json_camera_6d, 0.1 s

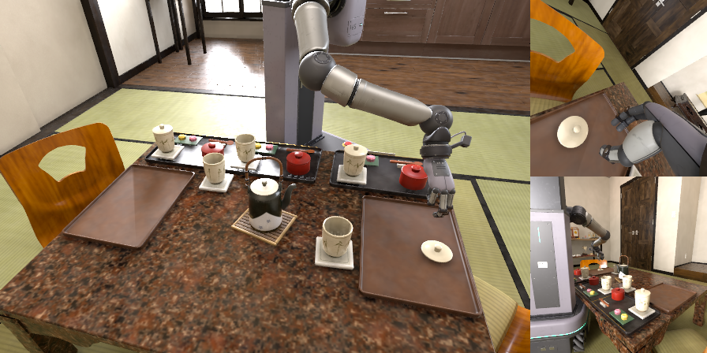R 403 71 786, 3 81 59, -5 59 -81, 32, tips 12 17 105, 20 62 106, 5 62 105, -9 34 55. Base. Camera 996, -3 -81 -58
{"arm": {"position": [0.403, 0.071, 0.786], "rotation": [0.998, 0.006, -0.056, -0.049, 0.588, -0.807], "gripper": 0.032, "thumb": [0.012, 0.017, 0.105], "index": [0.020, 0.062, 0.106], "middle": [0.005, 0.062, 0.105], "ring": [-0.009, 0.034, 0.055]}, "base": [0.000, 0.000, 0.000]}

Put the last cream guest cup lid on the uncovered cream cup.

{"arm": {"position": [0.431, 0.085, 0.772], "rotation": [1.000, -0.025, -0.014, 0.003, 0.581, -0.814], "gripper": 0.032, "thumb": [0.012, 0.017, 0.105], "index": [0.020, 0.062, 0.106], "middle": [0.005, 0.062, 0.105], "ring": [-0.009, 0.034, 0.055]}, "base": [0.000, 0.000, 0.000]}
